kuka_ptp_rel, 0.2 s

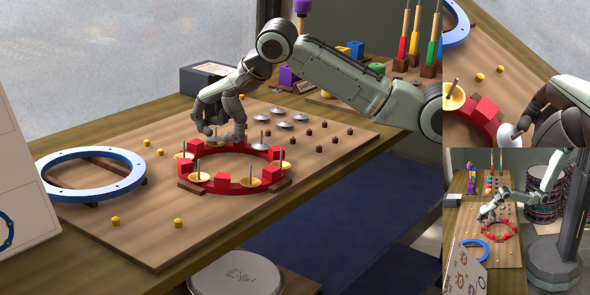R joints -24 16 101 -14 -82 22, 630 209 815, 0 0 -100, 100 0 0, 18, tips 23 30 127, 23 80 131, 8 53 82, -13 50 72. Torso joints 595. Camera -97 1176 1320, 55 -74 -40, -80 -60 1

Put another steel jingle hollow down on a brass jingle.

PTP_REL {A1 0.05, A2 0.01, A3 -0.23, A4 0.02, A5 0.21, A6 0.01}
GRIP(16.3)
